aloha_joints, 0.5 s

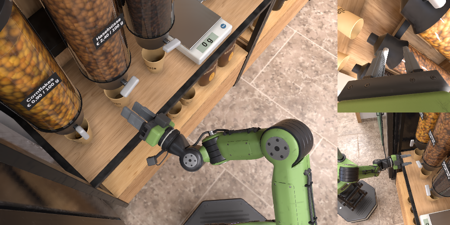R joints 0 54 44 118 -29 -59 -17, 463 378 1142, 68 74 -1, -52 49 70, 45. Torso joints 272. Camera 147 283 1942, 35 -1 -94, -6 -100 -1
[-0.003, 0.947, 0.768, 2.059, -0.497, -1.028, -0.288, 0.48, 0.272]

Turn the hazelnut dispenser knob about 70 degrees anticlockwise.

[0.042, 1.052, 0.821, 1.824, -0.420, -0.859, 0.065, 0.48, 0.272]
